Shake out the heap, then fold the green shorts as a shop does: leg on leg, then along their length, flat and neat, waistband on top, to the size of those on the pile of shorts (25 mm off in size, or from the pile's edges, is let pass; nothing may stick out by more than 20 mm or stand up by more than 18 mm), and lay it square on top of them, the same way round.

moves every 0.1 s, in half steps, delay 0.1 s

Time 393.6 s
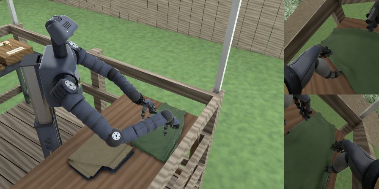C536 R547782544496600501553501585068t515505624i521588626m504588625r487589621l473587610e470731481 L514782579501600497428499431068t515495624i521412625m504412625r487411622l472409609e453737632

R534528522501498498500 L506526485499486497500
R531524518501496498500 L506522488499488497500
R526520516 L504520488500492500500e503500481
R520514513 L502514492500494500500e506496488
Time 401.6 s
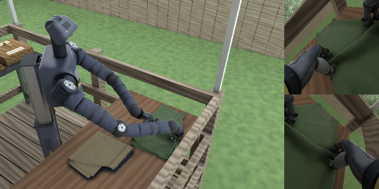C536 R554801547498600502551500586025t515528623i521567625m504570625r487566622l472568610e474734497 L514801573504600499436502423026t515472623i521432625m504431624r488433622l472431609e454738621

R497508494t500495501i500503501m500500501r500504500l500505500 L496506498500500500500t500506501i501498501m500499501r500495500l500496500
Rt500496501i500502501 Lt500505501i501499501r500497500
Rt500503500i500499500m500500501r500495500l500495500 L498508499t500498500i500501500r500504500l500505500
R498510495t501513498i500495499m500498499r500495500 L498508499t501489498i500505499m500502499r500505500l500505500
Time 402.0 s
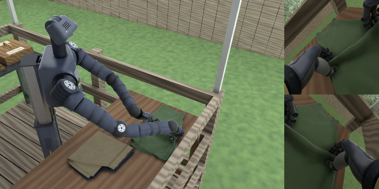C536 R554801547498600502551500586030t515525624i521569625m504571625r487570622l472572610e473734497 L513801573504600499436502423031t515475624i521430625m504429625r488429622l472428609e454738621

R497510494t502521494i500491497m500496498 Lt501480495i500509498m500505499
R497510494t502522493i500489497m500494498r500497500l500498499 L498508499t502479494i500511498
R497508494i500491498m500494499l500498499 L498506499i499509498m500506499r500502500l500502500
Rt501508497m500496500r500498500 L496506498t501490497i499507498m500506499r500503500l500503500
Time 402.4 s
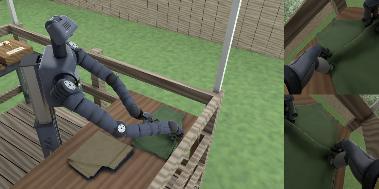C536 R554801547498600502551500586009t517541620i521563624m504567624r487565622l472567609e473735496 L513801573504600499436502423010t516459620i521436624m504433624r488433622l472432609e454738621

Rt501508498m500496500r500498500l500498500 L496506498502500501500t501491497i499508498r500504500l500503500
R497508494t501509497i499493498m500495499r500498500 L496506498t501490497m500504500r500504500l500503500
Rt501510496i499492498r500498500l500498500 L496506498i500509498m500504499
R497510494t501510496m500494499r500498500l500498500 L495508497t501490496m500505499r500503500l500502500
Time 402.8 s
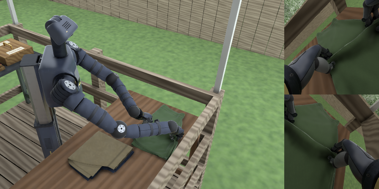C536 R553801546498600502551499586008t516541621i521562624m504566624r487563622l472565609e473735496 L513801572505600500436503423008t516459621i521436625m504435624r488436622l472436609e454738621

Ri500491498 L495508497t501489496i500510497r500504500l500502500
Rt501511496r500498500
Rl500499500 Lm500505499
Rt501512496m500495499 Ll500501500
Ri500491497r500498499l501499500 Lt501488495i500511497
hold
Rt501512495i499490497m500495499l500499500 L497508496r500503499
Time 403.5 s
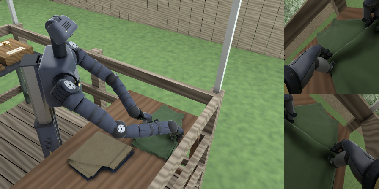C536 R553801546498600502551499586007t516541622i521562624m504564624r487561622l472562609e473735496 L513801572505600501436503423007t517458621i521436625m504436625r488438622l472438609e454738621

Lm501505498
Li499511497l500501500
Rt501513495r500498500l500499500
L501502498t500490496i499510497m500505499l500500499
Rm500495499 L499504497495498504500t500499500i500505499m500502500r500500499l500497500
Ri500489497 L496508495494498503500t499511502i500498500m500497500r500495500l500493500
L494508495t499515503i500496501m500496501r500494500l500492500
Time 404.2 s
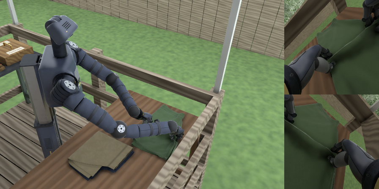C536 R553801546498600502551499586006t516541622i520562624m504564624r487560622l472561609e473735496 L513801572504600499436501423009t516460622i521436625m504436625r487438622l472437609e453738621

Rm501494499 L494508495498500504500t498517503i500493501m500494501r500491500l500492500
Rl500499500 L494508495t499515502i500494500m500494501r500492500
Rt501514494 L494508495t499515501i500492500m500492501r500491500l500495500
Rm500494498r501498500 L494508495t499513500i500493500r500493500
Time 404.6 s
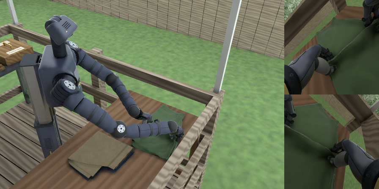C536 R553801546498600502551499586006t516541622i521562625m504563625r487560622l472560609e473735496 L512801571503600498436500423029t515475624i521431625m504431625r488429621l472428609e453739621

L494508495t499514500i500492500m499492501r500493500l500495500
L494508495i500493500m499493501r500495500
hold
Lt500501500i500498500m500497500r500501500l500502500
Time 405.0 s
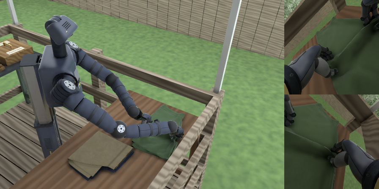C536 R553801546498600502551499586006t516541622i521562625m504563625r488559622l472560609e473735496 L511801570503600498436500423048t514487624i521423625m504424625r488422621l472423609e453739620

Lt501488499i500505500m500502500r500507500l500505500
Lt502478497i500510499m500505499r500508500
Lt502473495i500513498m500507499
Li500511498m500506499r500504500l500502500
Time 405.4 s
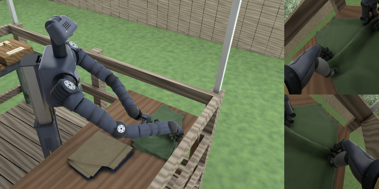C536 R553801546498600502551499586006t516541622i521562625m504563625r488559622l472560609e473735496 L511801570503600498436500423032t516473623i521427625m504427624r488428621l472427609e453739620

Lt500494499i500507499m500505500r500504500l500503500
Lt499503502i500503500r500505500l500505500
Lt499506502m500502501r500504500
Lt499506502i500501501m500502501r500504500l500504500
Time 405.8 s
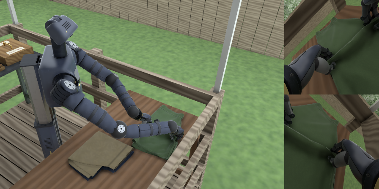C536 R553801546498600502551499586006t516541622i521562625m504563625r488559622l472560609e473735496 L511801570503600498436500423016t516463622i521433624m504432624r488433621l472431609e453739620

Lt500506502r500504500l500503500
Lt500505502i500500501
Lr500503500l500502500
hold
